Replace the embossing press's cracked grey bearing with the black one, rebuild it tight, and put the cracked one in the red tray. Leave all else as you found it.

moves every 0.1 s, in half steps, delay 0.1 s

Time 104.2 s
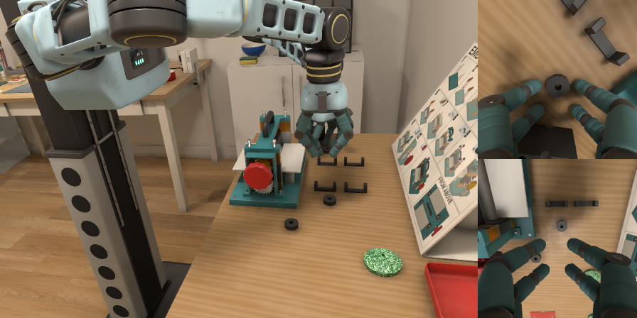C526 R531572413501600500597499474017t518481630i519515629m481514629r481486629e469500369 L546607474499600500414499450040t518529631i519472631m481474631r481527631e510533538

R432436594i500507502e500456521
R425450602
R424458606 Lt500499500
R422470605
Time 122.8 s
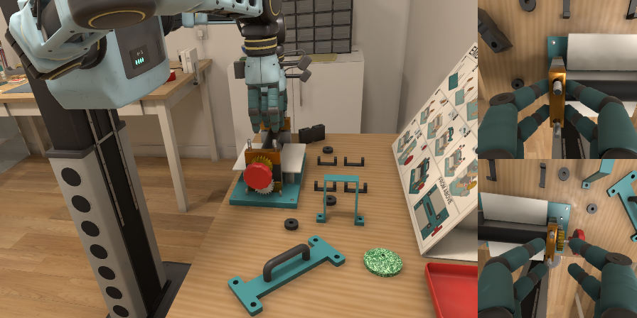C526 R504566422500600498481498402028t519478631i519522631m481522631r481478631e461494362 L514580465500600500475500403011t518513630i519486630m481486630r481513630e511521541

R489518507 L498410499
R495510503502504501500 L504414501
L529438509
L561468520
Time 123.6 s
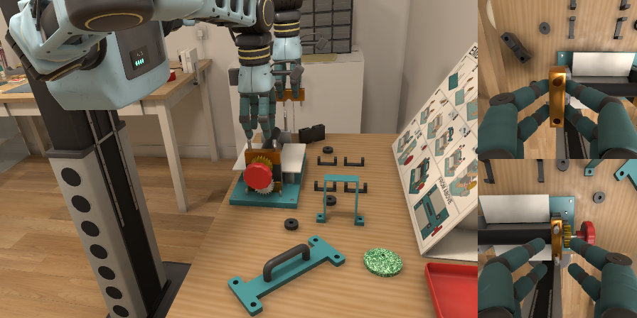C526 R503569424500600500474500403028t519478631i519522631m481522631r481478631e461495362 L528567469499600500475500403011t518513630i519486630m481486630r481513630e511517544

L616552539
L616552539i500534478
L612560538
L605568538
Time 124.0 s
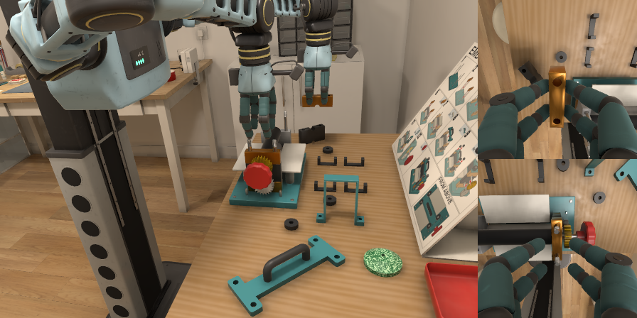C526 R503569424500600500474500403028t519478631i519522631m481522631r481478631e461495362 L547575475499600500475500403011t518513630i519486630m481486630r481513630e511521542

L590586533
L573598528
L550606520
L530604512
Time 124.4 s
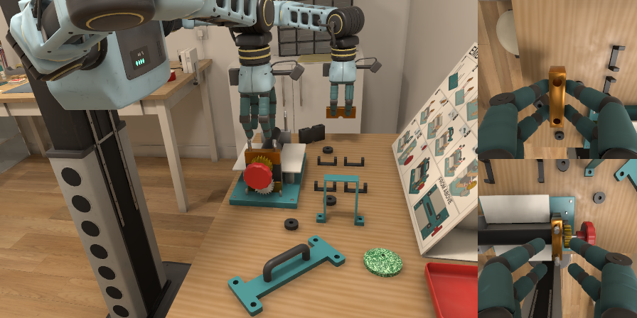C526 R503569424500600500474500403028t519478631i519522631m481522631r481478631e461495362 L561589480498600500475500403011t518513630i519486630m481486630r481513630e512526537

L515588507
L503566503
L499544502
L497528501t500484492i500527485m500527485r500473485
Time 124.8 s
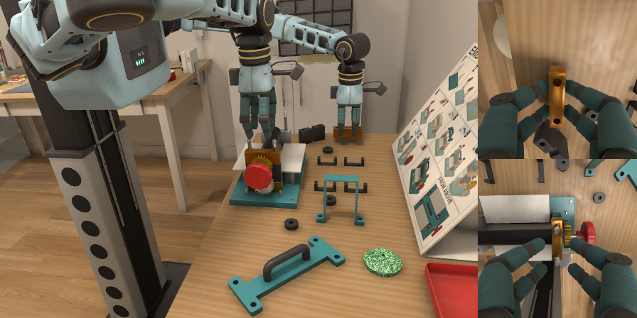C526 R503569424500600500474500403028t519478631i519522631m481522631r481478631e461495362 L565603481499600500475500403011t518513630i519486630m481486630r481513630e511532534

L498516499t500494498i500510496m500510496r500490496
Lt500501500i500499500m500499500r500501500
Lt500503500i500497500m500497500r500503500
Lt500505500i500495500m500495500r500505500
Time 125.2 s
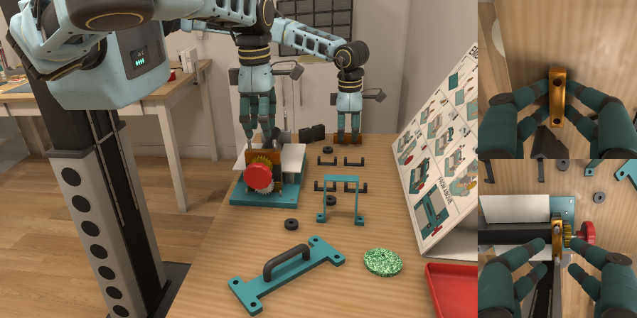C526 R502569424500600500474500403028t519478631i519522631m481522631r481478631e461495362 L565605482500600500475500403014t518515630i519484631m481484631r481515631e511532533

hold
Lt500502500
Lt500502500i500498500m500498500r500503500
Li500498500r500503500
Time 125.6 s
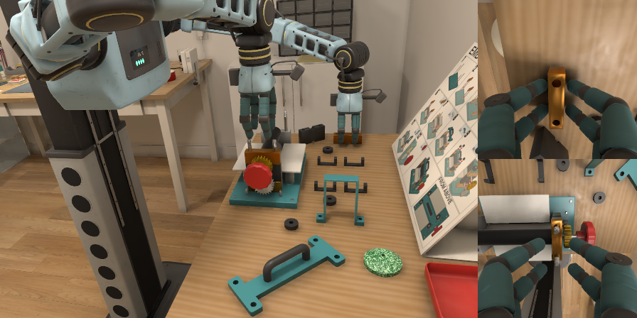C526 R503569424500600500474500403028t519478631i519522631m481522631r481478631e461495362 L565606481500600500475500403024t518520630i519480631m481479631r481520631e511532533

Lt500502501m500498501
Lt500502501
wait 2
R497516501
R499536502
R499556502
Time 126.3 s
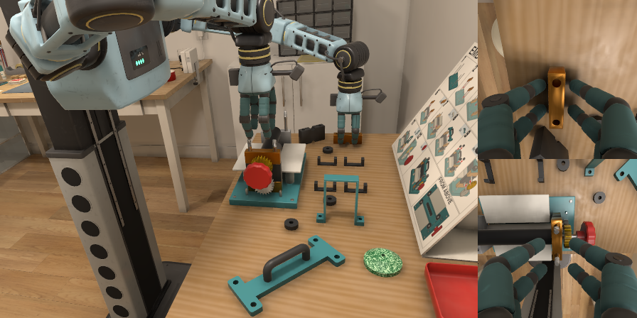C526 R503570424500600500474500403028t519478631i519522631m481522631r481478631e462496362 L565606481500600500475500403027t518522631i519479631m481478631r481522631e511532533

R497566501 L497498501
R498558499
R496544499
R498524499
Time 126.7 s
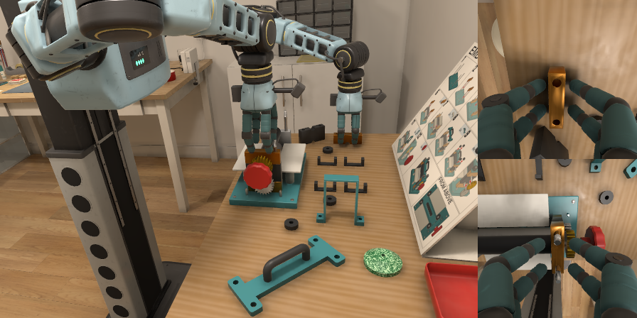C526 R503579424499600500474500403028t519478631i519522631m481522631r481478631e464500363 L565606481500600500475500403027t518522631i519479631m481478631r481522631e511532533

R497512501
hold
Rt500505500i500495500m500495500r500505500
hold
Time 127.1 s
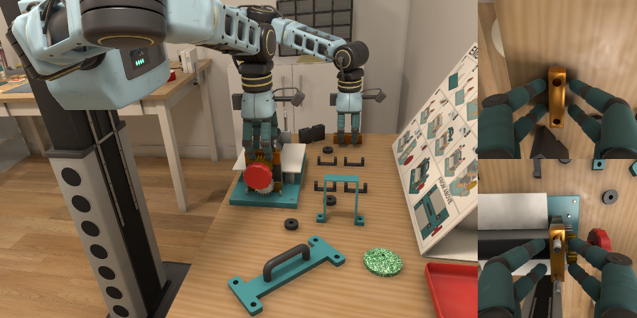C526 R503582424500600500474500403028t519478631i519522631m481522631r481478631e465501363 L565605482500600500475500403027t518522631i519479631m481478631r481522631e511532533

Rt500505500i500495500r500505500
Rt500505500i500494500m500495500r500505500
Rt500504500i500494500m500494500r500504500
Rt500499500r500501500
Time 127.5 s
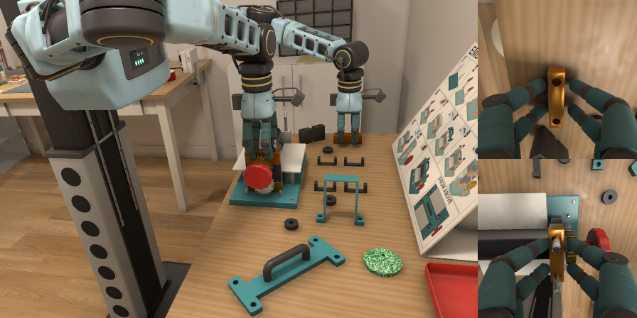C526 R503581424500600500474500403018t519484631i519518632m481519631r481484631e465501363 L565606481500600500475500403027t518522631i519479631m481478631r481522631e511532533

Rt500501499i500498499m500498499r500502499
R498502499t500513494i500481491m500481491r500519491
Rt500524488i500466480m500466481r500534480
Rt500527485i500461473m500462475r500539474
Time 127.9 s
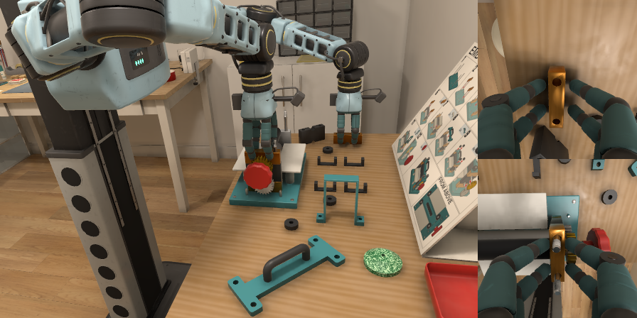C526 R503582424500600500474500403013t519486630i519515631m481515630r481486630e465501363 L565606481500600500475500403027t518522631i519479631m481478631r481522631e511532533

Rr500537475
Rt500520490i500468481m500470483r500531482
R498496499500498500500t500517492i500471484m500474486r500527485
R498478499
R498458499
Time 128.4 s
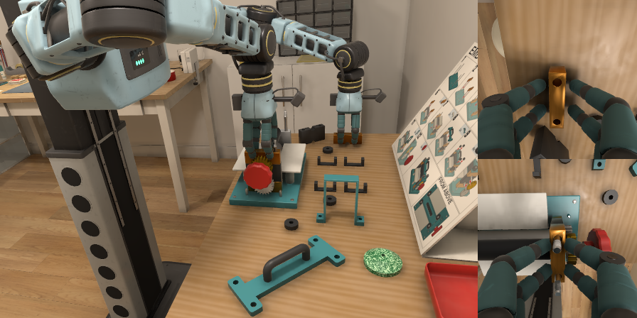C526 R503581424499600500475500403012t519487630i519514631m481515630r481487630e464501363 L565606482500600500475500403027t518522631i519479631m481478631r481522631e511532533

R498434499t500520490i500468481m500470483r500531481
R497420501t500523488i500464477m500467480r500534478
R497412501t500525486i500461473m500464476r500537474e484462499
R495414496i500462474
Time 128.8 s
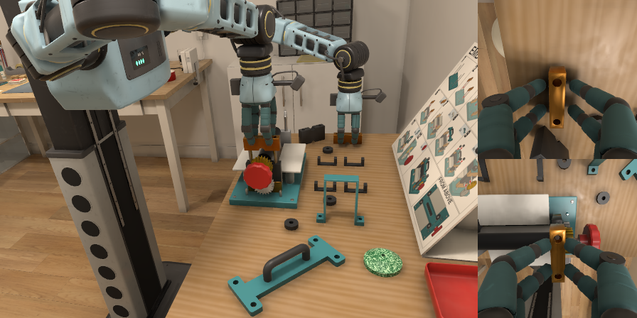C526 R503570424500600500475500403011t519487630i519514630m481515630r481487630e462496362 L565606481500600500475500403027t518522631i519479631m481478631r481522631e511532534

R488438471m500464477
R477468440t500524487r500537475
R469504412500500500500
R464530396
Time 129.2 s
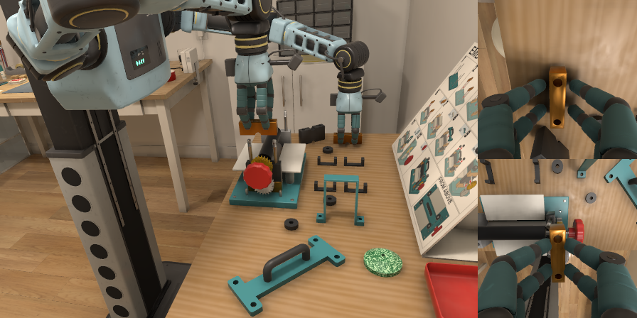C526 R500563417500600500475500403011t519487629i519514630m481515630r481487630e455494357 L565606482500600500475500403027t518522631i519479631m481478631r481522631e511532533

R461550391
R461560393e419540445
R462574402e426542455
R467586414498502499500e438540465
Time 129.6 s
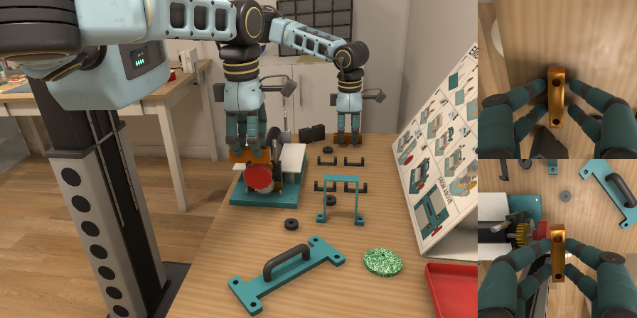C526 R495572400500600501475501403011t519487629i519514630m481515630r481487630e441501347 L565605481500600500475500403027t518522631i519479631m481478631r481522631e511532533

R473602433
R480612452
R486612472
R492604487e515550500
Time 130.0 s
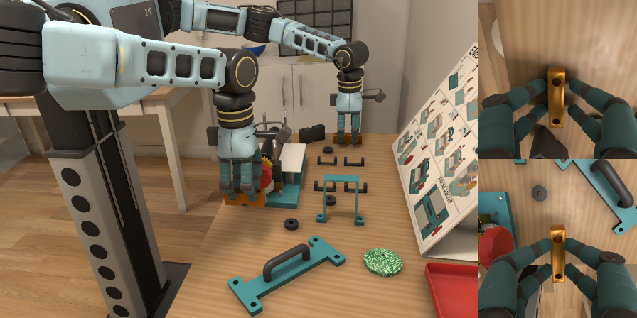C526 R491590390500600500474500403011t519487629i519514630m481515630r481487630e437508344 L565606481500600500475500403027t518522631i519479631m481478631r481522631e511532533

R495586496
R496566501
R497544501
R497528501t500519491i500470483m500472485r500529483
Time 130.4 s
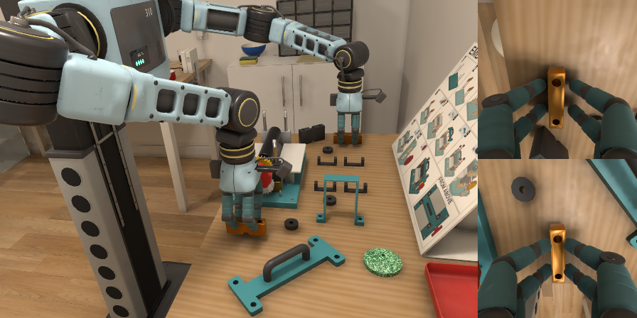C526 R491602389500600500474500403011t519487629i519514630m481515630r481487630e439514344 L565606481500600500475500403027t518522631i519479631m481478631r481522631e511532534

R499514502500500500500t500507498i500489496m500490497r500511496
Rt500499500i500501500m500501500r500499500
Rt500497500i500503500m500503500r500497500
Rt500495500i500504500m500504500r500495500
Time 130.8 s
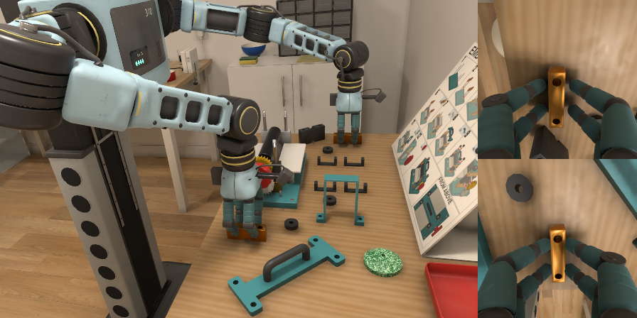C526 R491604390500600500474500403016t519485630i519517631m481517631r481485631e440514344 L565605481500600500475500403027t518522631i519479631m481478631r481522631e511532533

hold
R497500501t500498500
Rt500498500i500503500m500502500r500497500
Rt500498501r500497500
Rt500497501m500502500r500497500
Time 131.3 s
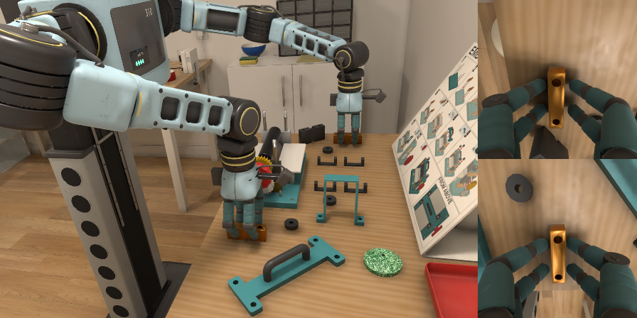C526 R491604390500600500474500403024t519481630i519521631m481520631r481480631e440515344 L565606481500600500475500403027t518522631i519479631m481478631r481522631e511533533

hold
Ri500501500
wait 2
R497478501
R497456501t500493500i500506500m500506500r500493500
R499422502t500491500i500509500m500509500r500491500
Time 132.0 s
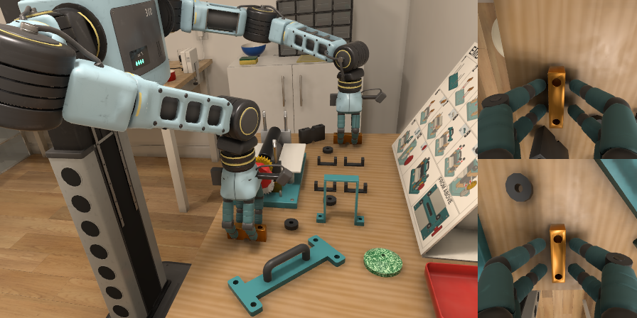C526 R491603390500600500474500403028t519478631i519522631m481522631r481478631e439514344 L565606481500600500475500403027t518522631i519479631m481478631r481522631e511533533

R499396502i500508500
R501378509500492500500
R506372521500482500500e493458502
R513380546499460502500e525452514
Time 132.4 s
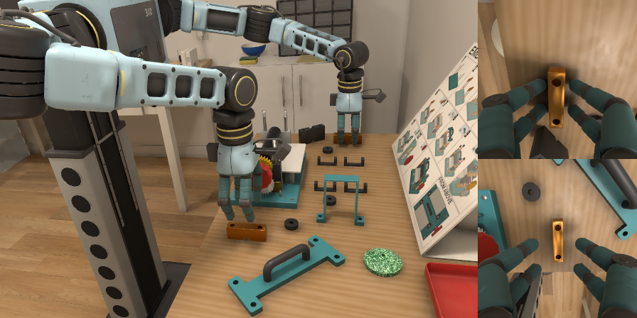C526 R491587390501600500476500403044t519470631i519530631m481530631r481470631e434509343 L565606481500600500475500403027t518522631i519479631m481478631r481522631e511533533

R521394572499440502500e553450525
R528418597499418502500e580452540
R533438613499402502500e596458554
R536456625499392502500e605466565 Le501494496
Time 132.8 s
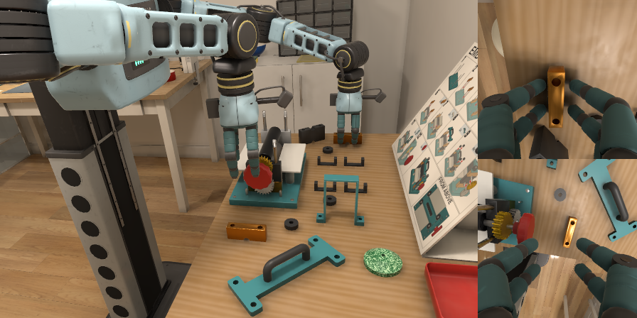C526 R495571401500600499509499400045t519470631i519531631m481531631r481470631e444501348 L565606481500600500475500403027t518522631i519479631m481478631r481522631e511533533

R538468630502388501500e606474576
R537474634502386501500
R537478634502384501500
R536488629503388499500
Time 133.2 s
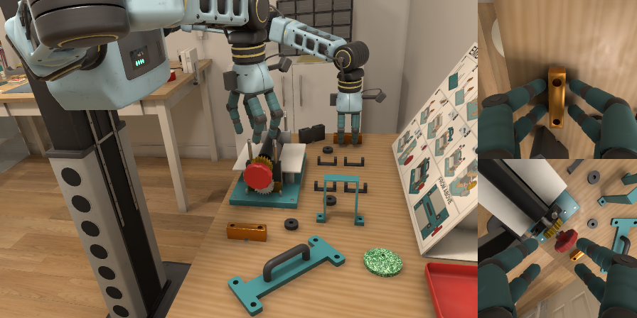C526 R501565421499600499564499424045t519470631i519531631m481531631r481470631e461497361 L565606481500600500475500403027t518522631i519479631m481478631r481522631e511532533

R533504620503396499500
R524522590503422499500
R515532559503448499500
R507528532
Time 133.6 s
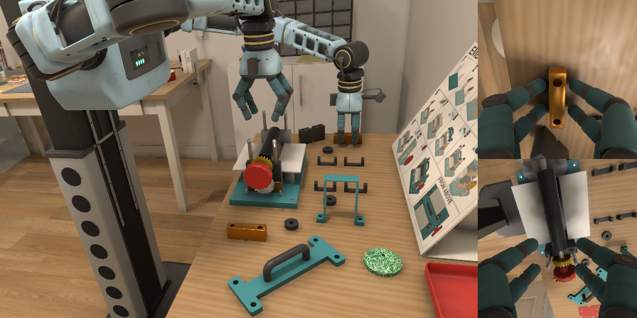C526 R507566438499600499594500467045t519470631i519531631m481531631r481470631e472500373 L565606482500600500475500403027t518522631i519479631m481478631r481522631e511532533

R502516513503488499500
R499506504
hold
hold
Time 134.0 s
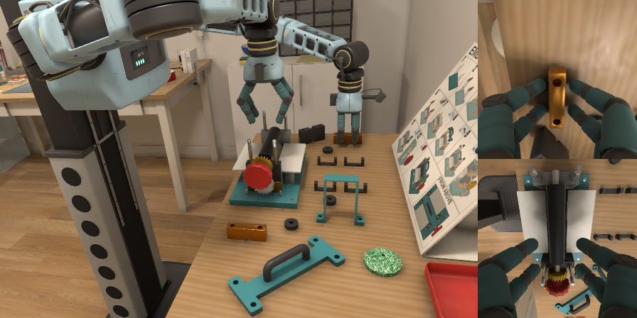C526 R507569441500600500597500474045t519470631i519531631m481531631r481470631e473501374 L565606482500600500475500403027t518522631i519479631m481478631r481522631e511532533

R496518499
R497536497
R497558497
R497572497e510528507
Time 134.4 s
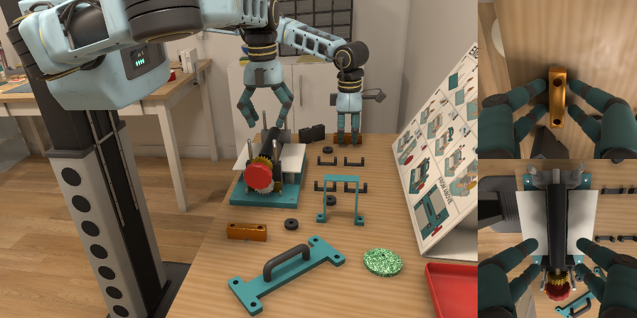C526 R507573441500600500597500474045t519470631i519531631m481531631r481470631e473503374 L565606482500600500475500403027t518522631i519479631m481478631r481522631e511532533

R498578499
R498578499
R498562499
R496544499
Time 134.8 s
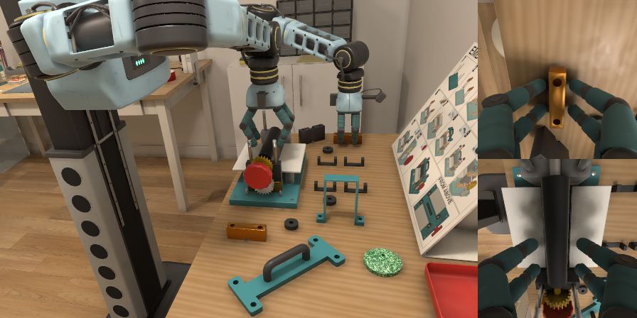C526 R507586441500600500597500474045t519470631i519531631m481531631r481470631e475508375 L565606482500600500475500403027t518522631i519479631m481478631r481522631e511532533

R496526499
hold
hold
Rt500506500i500494500m500495500r500506500
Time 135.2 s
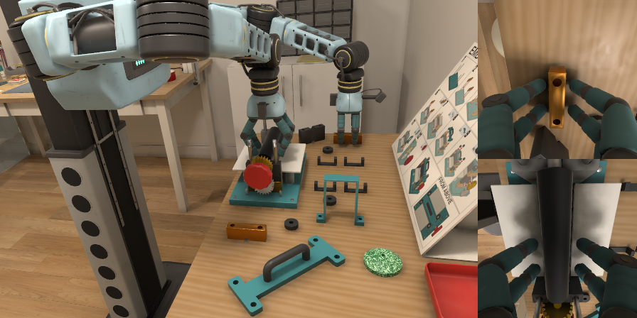C526 R507589441500600500597500474045t519470631i519531631m481531631r481470631e475510375 L565606482500600500475500403027t518522631i519479631m481478631r481522631e511532533

Rt500503500i500495500r500505500
Rt500515496i500477494m500478494r500522494
Rt500505500i500495500m500496500r500505500
Rt500504501i500496501m500497501r500500501
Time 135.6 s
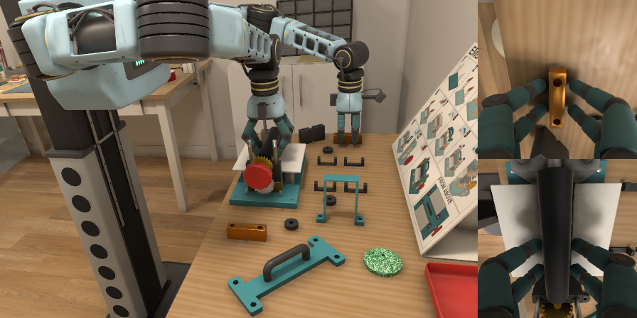C526 R507589441500600500597500474027t519478630i519521630m481521630r481478630e475510375 L565606482500600500475500403027t518522631i519479631m481478631r481522631e511532533

Rt500508498i500486496m500487497r500515496
Rt500522491i500466483m500466484r500535483
Rt500532482i500454467m500454468r500547467
Rt500529484i500457470m500457471r500543471
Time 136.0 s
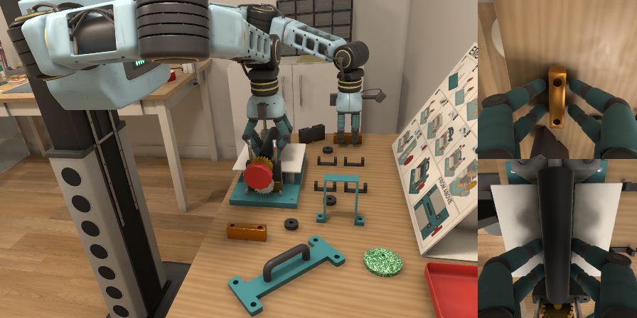C526 R507589441500600500597500474024t519480630i519520630m481520630r481480630e475510375 L565606482500600500475500403027t518522631i519479631m481478631r481522631e511532533

Rt500527486i500459472m500459473r500541473 L496490499
R498492499t500526487i500459473m500460474r500540474 L496480499
R498478499r500541474 L496466499
R498458499i500458472m500459473 L496452501
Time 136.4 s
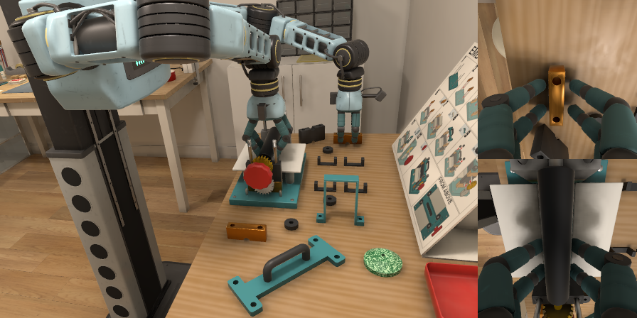C526 R507589441500600500597500474024t519480629i519520630m481520630r481480630e475510375 L565603481500600500475500403027t518522631i519479631m481478631r481522631e511531534

R497430501 L490422499
R497410501 L478396495
R497390501 L456382488
R495386496 L435382481
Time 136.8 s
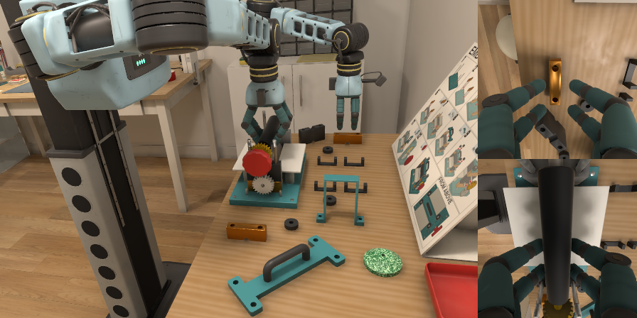C526 R507578441500600500597500474024t519480629i519520630m481520630r481480630e474504374 L562590481500600500475500403027t518522631i519478631m481478631r481522631e512525538

R491402476 L410398473
R484426451e465472459 L391416465
R480450426e453482443 L378432461
R474468412e444492434 L370442460
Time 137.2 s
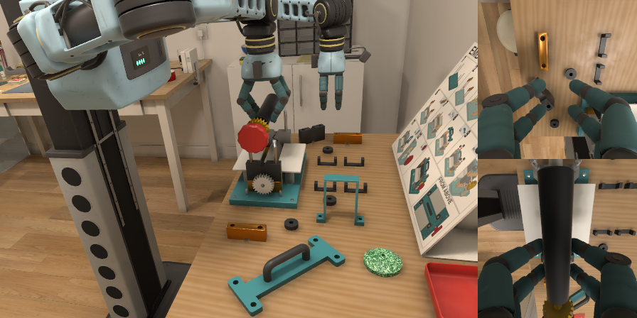C526 R506565435500600500597500475024t519480629i519520630m481520630r481480630e469499368 L547575476501600500475500403027t518522631i519478631m481478631r481522631e511519544

R473480407e438498432 L368444460501502503500
R474488412e440504439 L368450460
R478490426e445502449 L370460460
R482492444 L375474464499500502500
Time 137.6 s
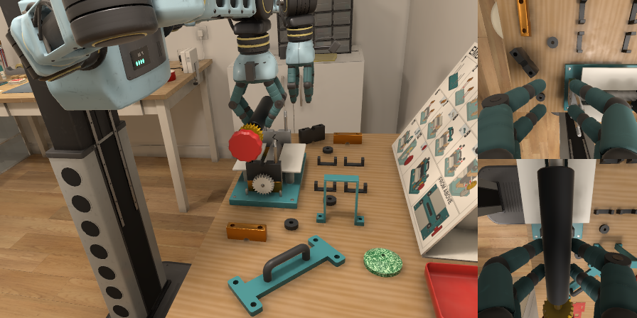C526 R502563421500600500597500475024t519480629i519520630m481520630r481480630e459499358 L527567469501600500474501403027t518522631i519478631m481478631r481522631e511517544

R488492465 L402498473
L432518482
L463522490
hold
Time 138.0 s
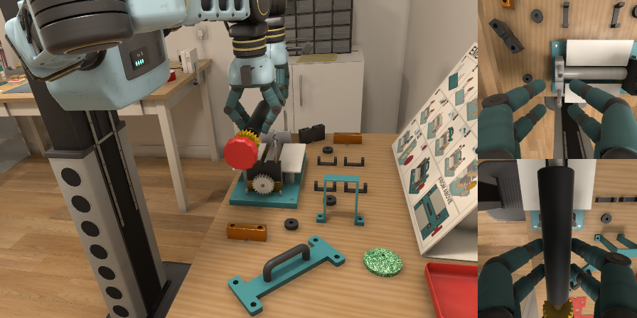C526 R501563416500600500597500474024t519480629i519520630m481520630r481480630e456500355 L514568465501600500474500403027t518522631i519478631m481478631r481522631e511517542

L492506499
hold
hold
hold
L497518501
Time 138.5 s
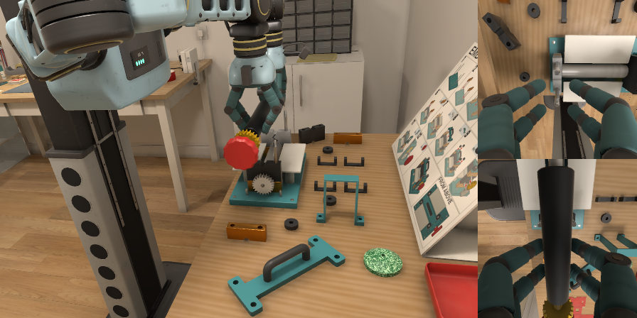C526 R501563416500600500597500474024t519480629i519520630m481520630r481480630e456500355 L513569465500600500474500403027t518522631i519478631m481478631r481522631e511518542

L499538504
L497564503
L497578503
L497584501
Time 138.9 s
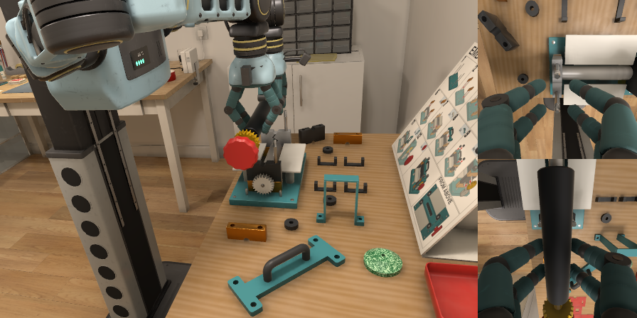C526 R501563416500600500597500474024t519480629i519520630m481520630r481480630e456500355 L514575465500600500474500403027t518522631i519478631m481478631r481522631e511521542

L497584501
L497568501
L497550503t500495500i500504500m500506499r500496500
L497528503
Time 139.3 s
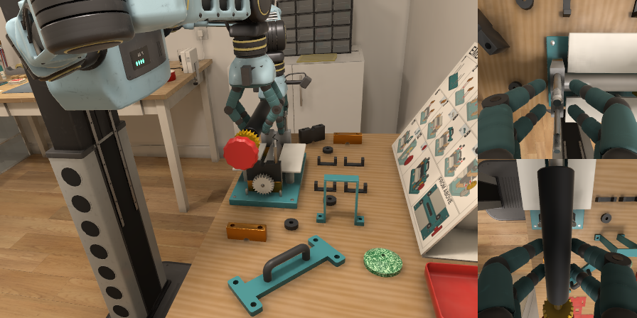C526 R501563416500600500597500474024t519480629i519520630m481520630r481480630e456500355 L514588465500600500474500403027t518522631i519478631m481478631r481522631e511526541

Lt500495500m500506500
Lt500495500i500504500m500505500r500496500
Lm500504500r500496500
Li500504500r500496500
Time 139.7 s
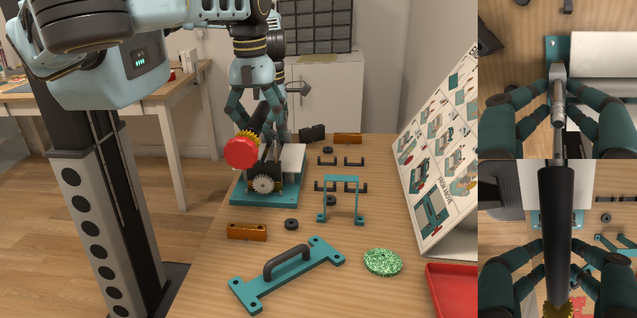C526 R501563416500600500597500474024t519480629i519520630m481520630r481480630e456500355 L514591465500600500474500403016t518516631i519483631m481484631r481517631e510527541

Li500501500r500499500
Lt500487494i500518492m500520491r500482492
Lt500477488i500532481m500534480r500468481
Lt500475486i500535478m500536477r500465478
L497496501500498500500t500478488i500531482m500533480r500468481
L497480501t500479489m500532480r500470482e503486499
Rt500525488m500459472 L497462501
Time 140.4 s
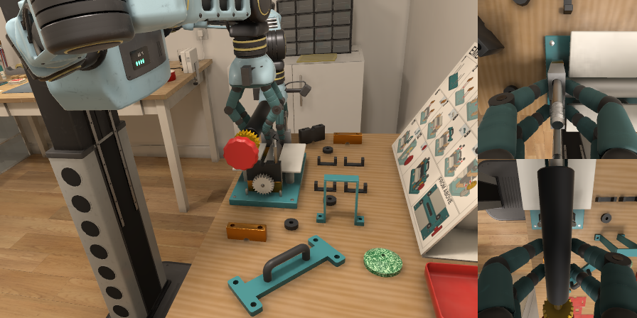C526 R501563416500600500597500474024t519480629i519520630m481520630r481480630e456500355 L514591465500600500474500403011t518513630i519485630m481487631r481514630e510527541

L497442501m500532481
L497430501
L497422501
L497418501
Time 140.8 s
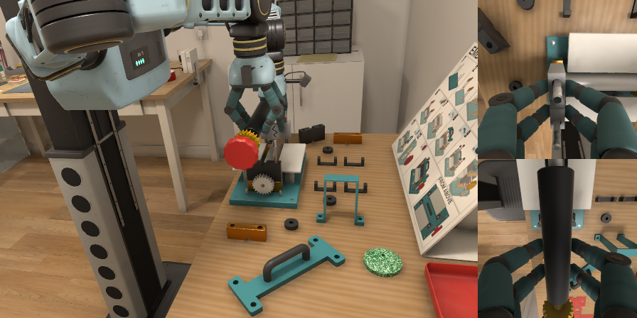C526 R501563416500600500597500474024t519480629i519520630m481520630r481480630e456500355 L514582465500600500475500403011t518513630i519486630m481486631r481514630e511522542

L497418501
L497418501
L497418501
L501422498500504500500
